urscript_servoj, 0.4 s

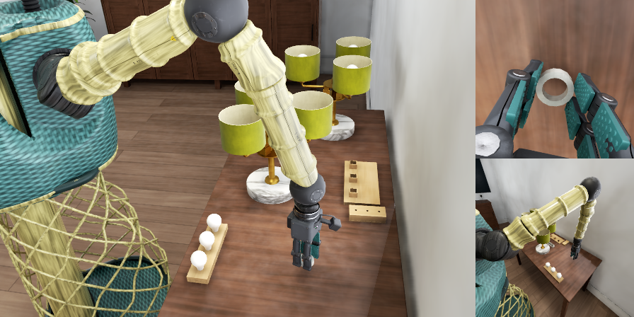R joints 137 48 -22 108 -49 -19 56, 504 -652 62, 0 0 -100, -86 -52 0, 39. Torso joints 688. Base. Camera 0 -1370 937, 35 77 -53, 89 -46 -7
servoj([2.3903, 0.8343, -0.3832, 1.8793, -0.8543, -0.3362, 0.9822])
rq_move(167)
set_torso([0.688])
set_base([0.000, 0.000, 0.0000])

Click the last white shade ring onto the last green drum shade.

servoj([2.4658, 0.7682, -0.4137, 1.9589, -0.8386, -0.3389, 1.0143])
rq_move(190)
set_base([0.000, 0.000, -0.0001])
